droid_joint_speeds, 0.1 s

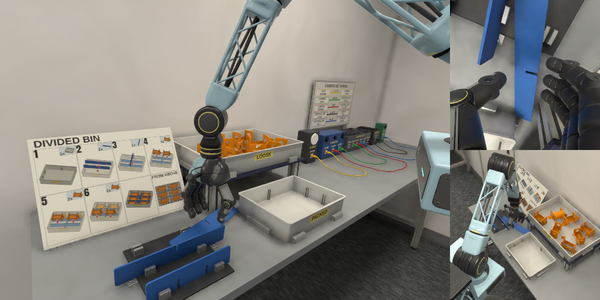R joints -14 47 5 110 -10 23 25, 640 194 64, 0 0 -100, 100 4 0, 59, tips 0 -42 176, 30 40 178, 0 40 178, -30 40 178. Torso joints 603. Camera 232 717 454, 54 -79 -28, -82 -58 4

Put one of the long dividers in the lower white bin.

[0.00, 0.16, -0.03, -0.06, -0.01, -0.11, -0.01, 0.62, 0.000, 0.000, 0.000, 0.000, 0.000, 0.000, 0.000, 0.000, 0.000, 0.000, 0.000, 0.000, 0.000]
